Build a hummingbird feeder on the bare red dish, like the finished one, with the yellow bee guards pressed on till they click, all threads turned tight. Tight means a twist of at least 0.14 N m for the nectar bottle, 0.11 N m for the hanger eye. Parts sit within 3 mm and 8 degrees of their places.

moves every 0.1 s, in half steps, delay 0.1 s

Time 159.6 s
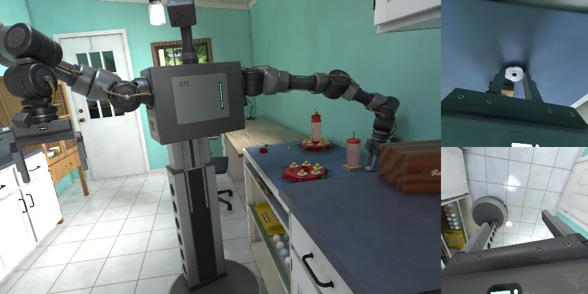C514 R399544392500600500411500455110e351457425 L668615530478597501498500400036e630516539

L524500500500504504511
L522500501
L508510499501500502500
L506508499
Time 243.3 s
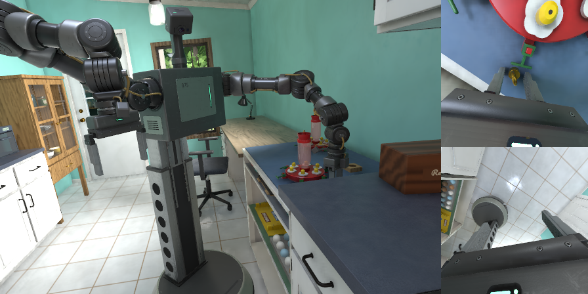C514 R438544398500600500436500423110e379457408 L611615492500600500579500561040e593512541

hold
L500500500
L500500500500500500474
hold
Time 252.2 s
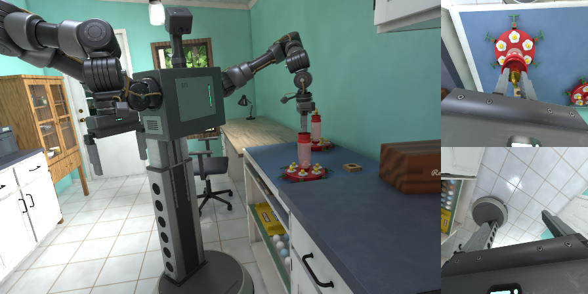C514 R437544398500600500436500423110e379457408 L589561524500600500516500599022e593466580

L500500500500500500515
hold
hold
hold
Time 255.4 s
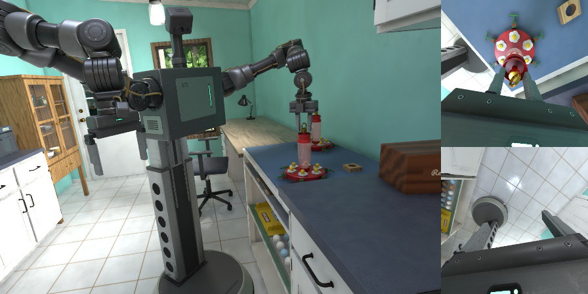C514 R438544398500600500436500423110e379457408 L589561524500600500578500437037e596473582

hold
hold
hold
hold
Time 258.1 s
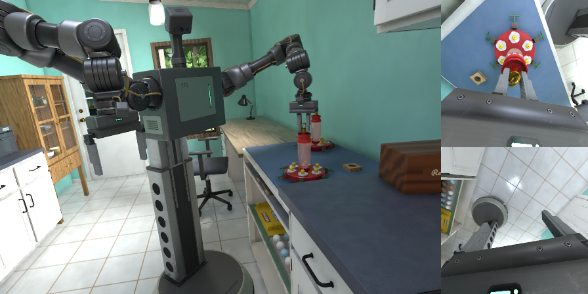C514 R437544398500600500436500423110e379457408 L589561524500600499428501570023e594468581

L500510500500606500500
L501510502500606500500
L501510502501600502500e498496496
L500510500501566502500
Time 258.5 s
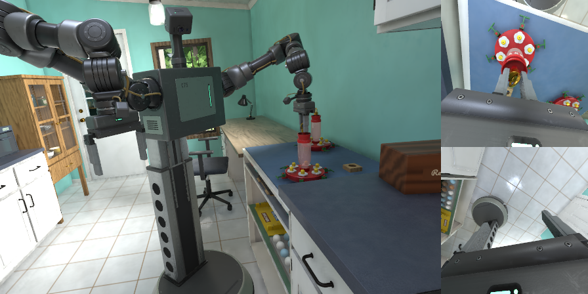C514 R437544398500600500436500423110e379457408 L589561524500600499495501600023e593467580

hold
L500510500500506500500
hold
hold
L500504500
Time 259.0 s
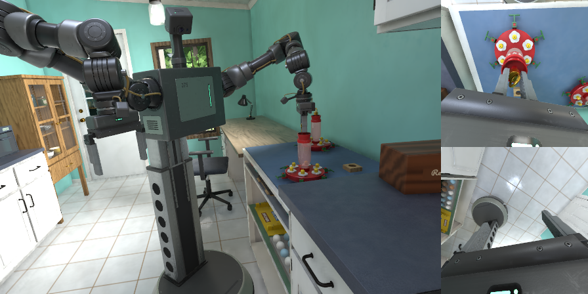C514 R437544398500600500436500423110e379457408 L589561524500600500515500599023e593466580

L500500500501500502515
hold
L500500500500500500500
hold
L500500500500494500500
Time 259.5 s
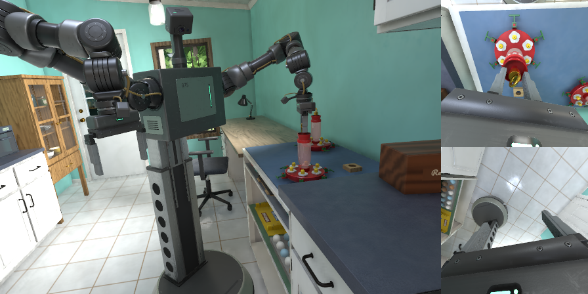C514 R438544398500600500436500423110e379457408 L589561524500600500515500599038e593466580

L501500502500454500500
L501500502500412500500
L500500500500392500500e503506501
L500500500500386500500
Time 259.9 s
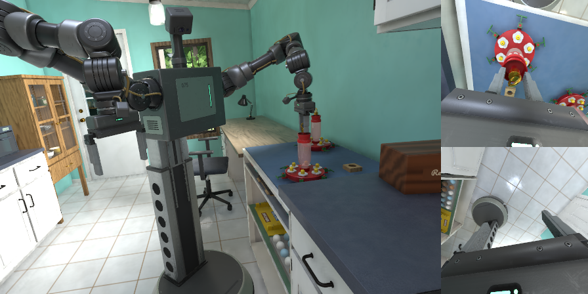C514 R438544398500600500436500423110e379457408 L589561524500600500484500599038e593467580

L500500500500386500500
L500500500500386500500e503506501
L500500500500384500500
L500500500500386500500
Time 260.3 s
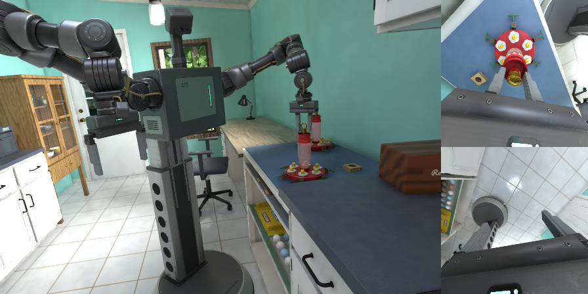C514 R438544398500600500436500423110e379457408 L589561524500600500417500556038e594468581

L498500501500386500500e503506503
L500500500500384500500
L500500500500384500500
L501500502500386500500e501504502
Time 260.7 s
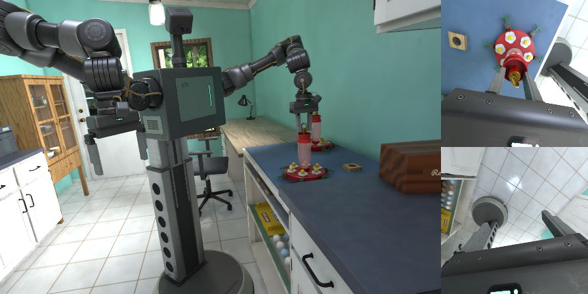C514 R438544398500600500436500423110e379457408 L589561524500600500403500477038e595469581

L500500500500386500500
L500500500500386500500
L498500501500384500500e503506503
L501500502500386500500
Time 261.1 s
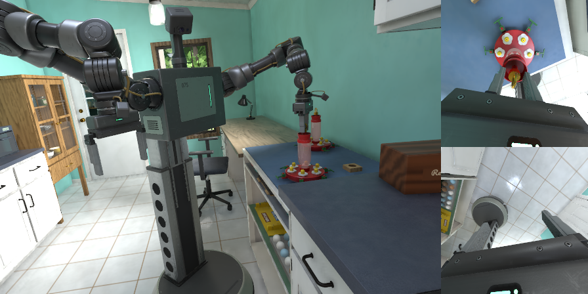C514 R438544398500600500436500423110e379457408 L589561524500600500451500413038e595471581

L500500500500384500500
L500500500500384500500e503508501
L500500500500386500500
L500500500500386500500e501502502
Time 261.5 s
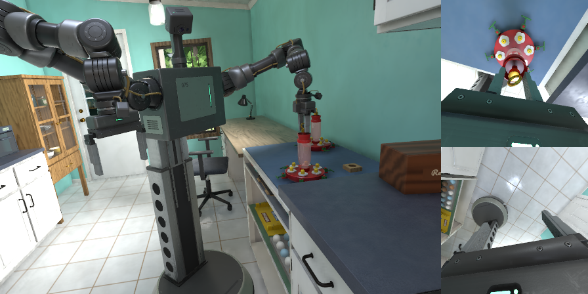C514 R438544398500600500436500423110e379457408 L589561524500600500530500405038e596472582

L500500500500386500500
L500500500500384500500e500498500
L500500500500384500500e495484498
L500500500500384500500
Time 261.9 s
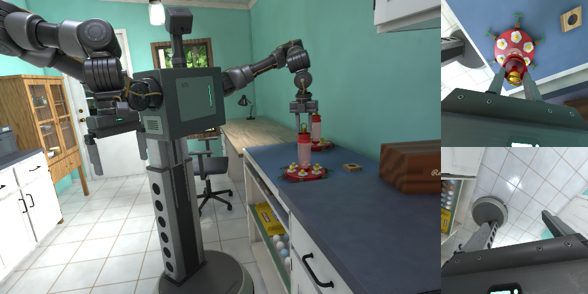C514 R438544398500600500436500423110e379457408 L589561524500600500590500457038e596473582

L498500501500386500500e500500500
L498500501498386501500
L500500500498386501500e501504502
L501500502501392502500
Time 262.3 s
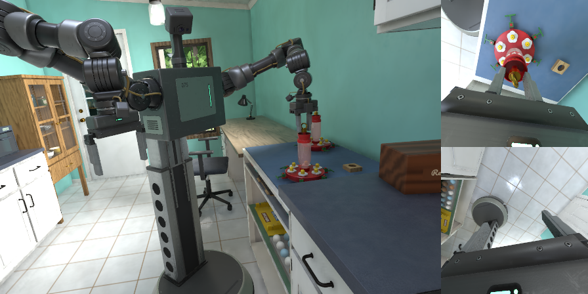C514 R438544398500600500436500423110e379457408 L589561524500600500593500537038e596472582

L500500500501432502500
L500500500500472500500
hold
L500500500500500500476
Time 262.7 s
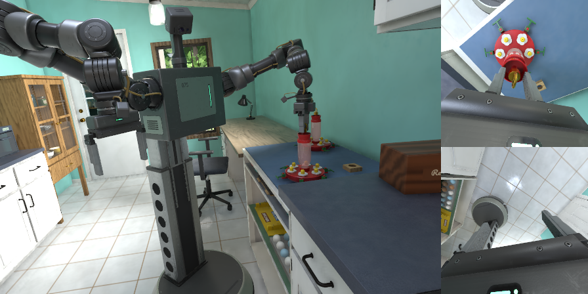C514 R438544398500600500436500423110e379457408 L589561524500600500562500578038e596473582

hold
hold
hold
hold
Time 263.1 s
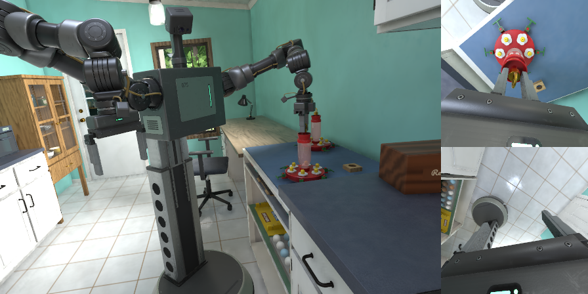C514 R438544398500600500436500423110e379457408 L589561524500600500562500578023e596473582

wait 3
L500506500
L500510500500508500500
L500512500500546500500
L500512500500588500500e499498498
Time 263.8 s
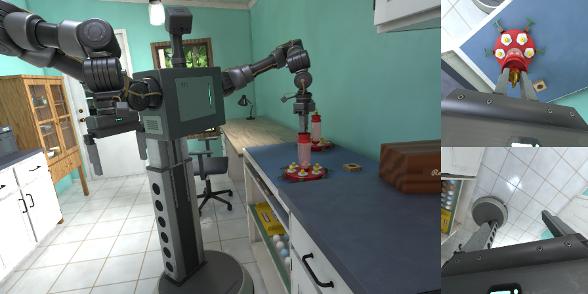C514 R437544398500600500436500423110e379457408 L589561524500600500566500575023e596473582

L501512502500610500500e497492499
L501512502500614500500
L500512500500618500500
L501512502500618500500
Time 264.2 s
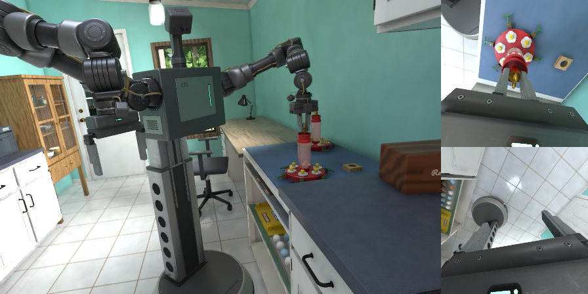C514 R437544398500600500436500423110e379457408 L589561524500600499600500508023e595472582

L501512502500616500500e498496496
L501512502500616500500
L501512502502616499500
L501510502502616499500
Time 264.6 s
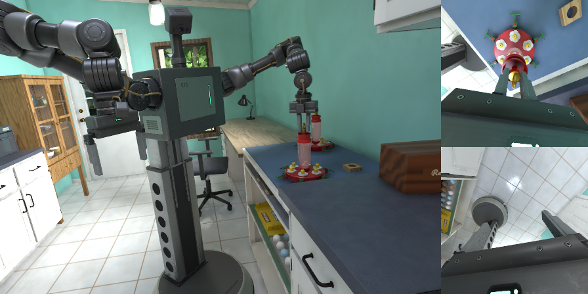C514 R437544398500600500436500423110e379457408 L589562524500600499573499432023e595470581

L501510502500616500500e498496494
L500510500500616500500e498494494
L500510500500616500500e498496494
L500510500500616500500e498498496
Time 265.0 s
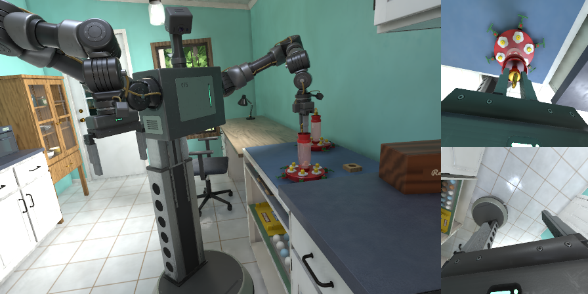C514 R437544398500600500436500423110e379457408 L589562524500600500501500400023e594469581

L501510502500618500500e498498496
L501510502500616500500e499498498
L500510500500616500500e498496496
L500510500500616500500e506516498
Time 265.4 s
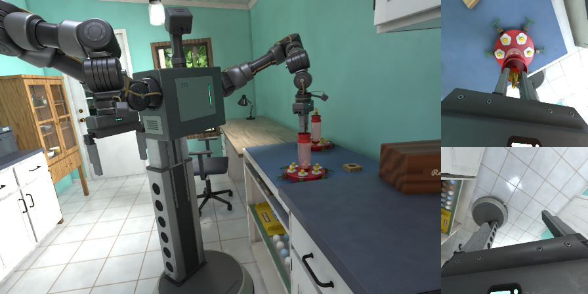C514 R437544398500600500436500423110e379457408 L589562524500600499427500432023e594467581

L500510500500616500500
L501510502500616500500
L500510500500616500500
L500510500500618500500
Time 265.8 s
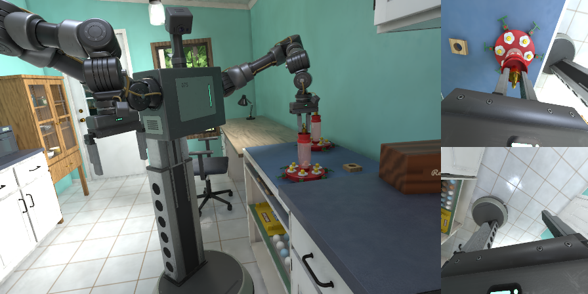C514 R438544398500600500436500423110e379457408 L589562524500600499400500507023e594469581

L500510500500616500500e498496496
L500510500500616500500e497492493
L500510500502616499500e503506497
L500510500502616499500e508520499
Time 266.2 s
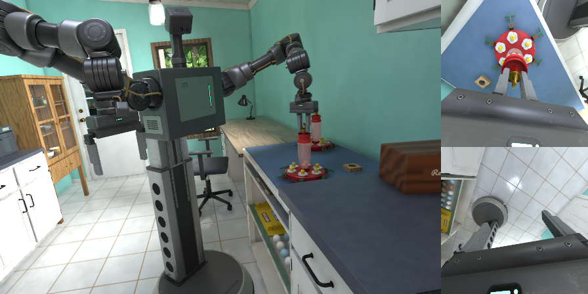C514 R437544398500600500436500423110e379457408 L589562524500600499437501578023e594467581

L500510500500616500500e504514500
L500510500501610502500
L500510500501572502500
hold
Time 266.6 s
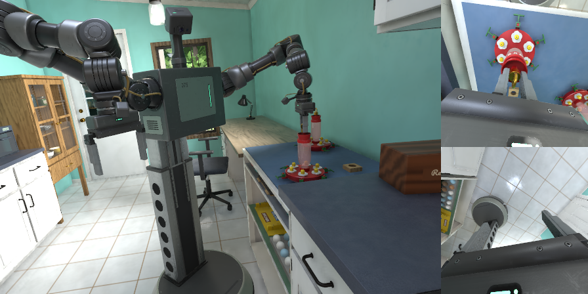C514 R437544398500600500436500423110e379457408 L589562524500600500509500600023e594468581

L501510502500506500500
hold
hold
L500504500
L500500500501500502515
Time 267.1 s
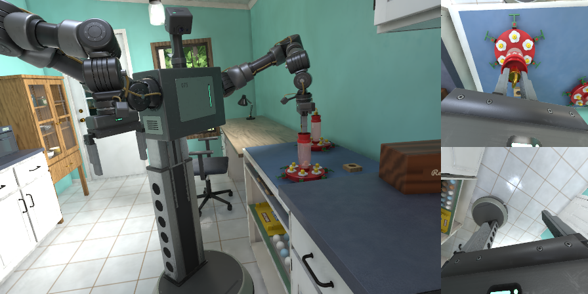C514 R437544398500600500436500423110e379457408 L589562524500600500515500599023e594468581

hold
L500500500500500500500
hold
L498500501500492500500
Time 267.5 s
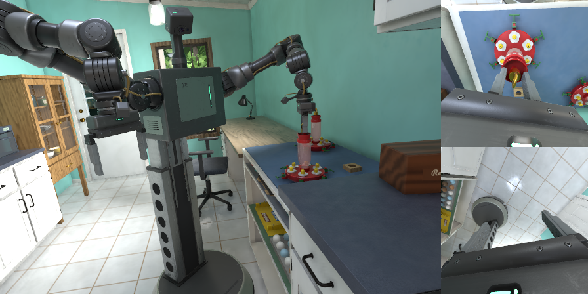C514 R438544398500600500436500423110e379457408 L589562524500600500515500599038e594468581

L501500502500454500500
L501500502500412500500
L500500500500390500500e503504501
L500500500500386500500
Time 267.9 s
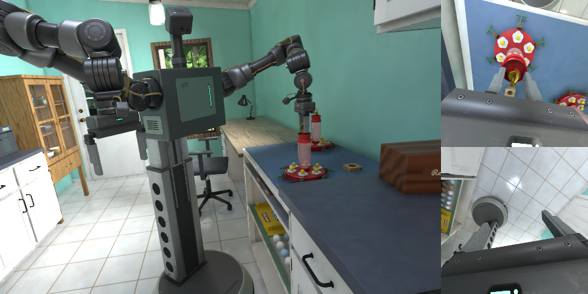C514 R438544398500600500436500423110e379457408 L589562524500600500484500599038e594469581

L500500500500386500500
L500500500500384500500e503508501
L500500500500384500500
L500500500500384500500e501502502
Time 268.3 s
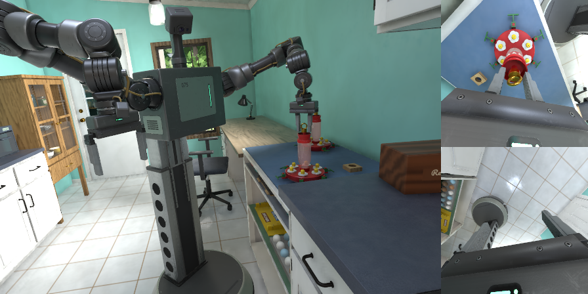C514 R438544398500600500436500423110e379457408 L589562524500600500417500556038e595471581

L500500500500384500500
L500500500500386500500
L500500500500386500500
L500500500500386500500e502502506
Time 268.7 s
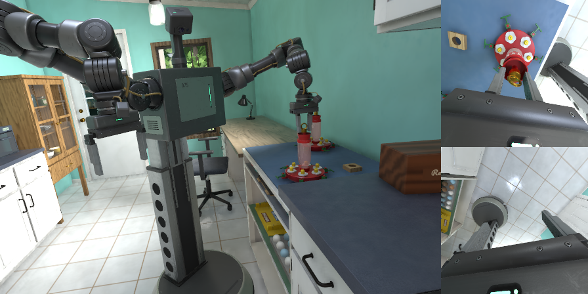C514 R438544398500600500436500423110e379457408 L589562524500600500403500477038e595472581

L501500502500384500500
L498500501500386500500
L498500501500386500500e503506501
L500500500500386500500e497490497
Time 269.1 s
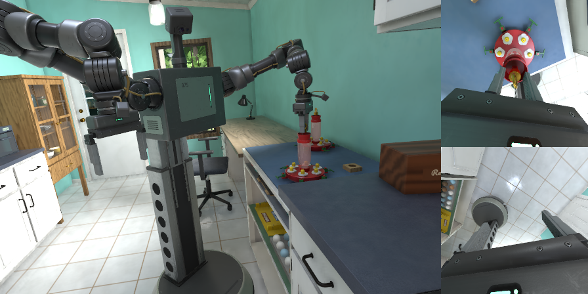C514 R438544398500600500436500423110e379457408 L589562524500600500451500413038e596473582

L500500500500386500500e494484496
L500500500500384500500
L500500500500386500500e500502500
L500500500500384500500
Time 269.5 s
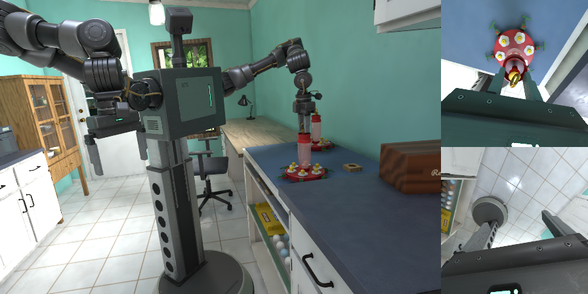C514 R438544398500600500436500423110e379457408 L589562524500600500530500405038e595472582

L500500500500386500500
L500500500500386500500e503504501
L500500500500386500500
L500500500500384500500e500498500
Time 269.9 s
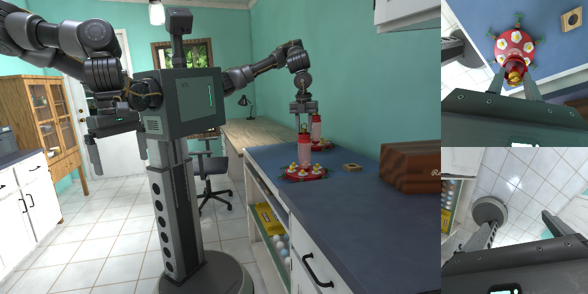C514 R438544398500600500436500423110e379457408 L589562524500600500590500457038e596473582

L500500500501386502500e495486498
L500500500500384500500
L500500500500386500500e501500502
L498500501498394501500
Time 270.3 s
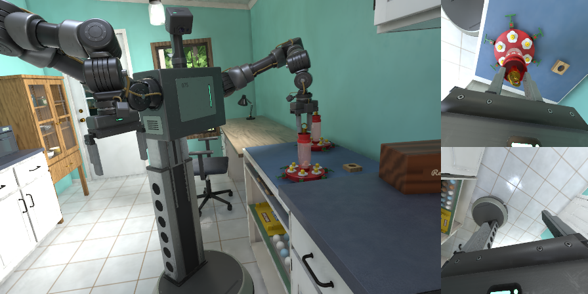C514 R438544398500600500436500423110e379457408 L589562524500600500593500537038e595472581

L500500500498432501500
L501500502500472500500
hold
L500500500500500500476
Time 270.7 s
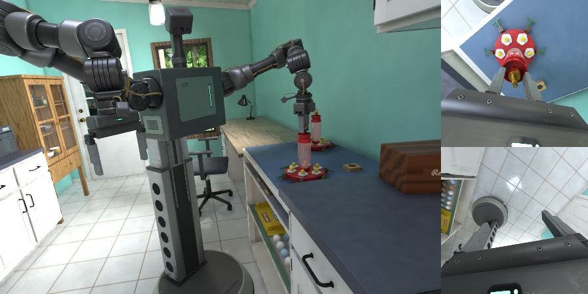C514 R438544398500600500436500423110e379457408 L589562524500600500563500578038e596473582

hold
hold
hold
hold
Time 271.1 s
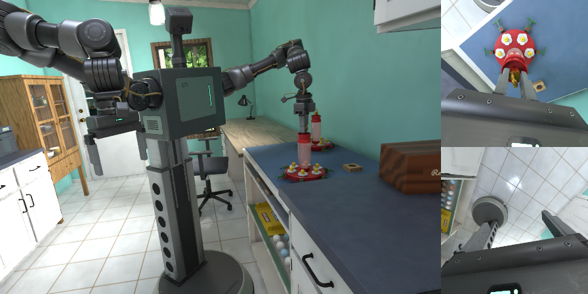C514 R438544398500600500436500423110e379457408 L589562524500600500562500578023e596473582

hold
L500508500
L500514500500508500500
L500516500500542500500e500500496
L501516502500578500500e498498496
L501516502501598502500e499502494
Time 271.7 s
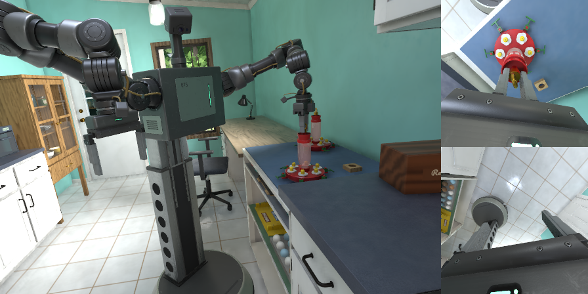C514 R437544398500600500436500423110e379457408 L589562524501600499571500570023e596473582

L501516502503604501500e501500497
L501516502503606501500e501502493
L501516502500606500500e500502496
L501516502500604500500e499498498
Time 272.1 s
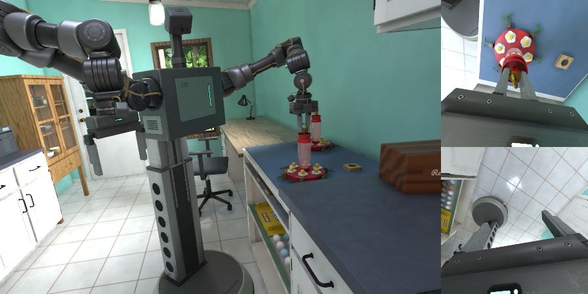C514 R437544398500600500436500423110e379457408 L589562524500600500600500506023e595471581

L501516502501606502500
L501514502501604502500
L501514502500606500500
L501514502500606500500
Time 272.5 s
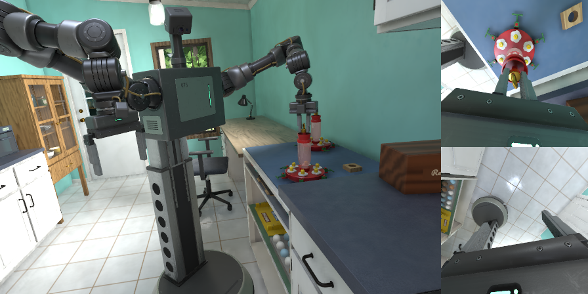C514 R437544398500600500436500423110e379457408 L589562524500600499578500438023e595470581

L501514502500606500500e498498490
L501514502500604500500e498494494
L501514502500604500500e499498492
L501514502502606499500e501502491
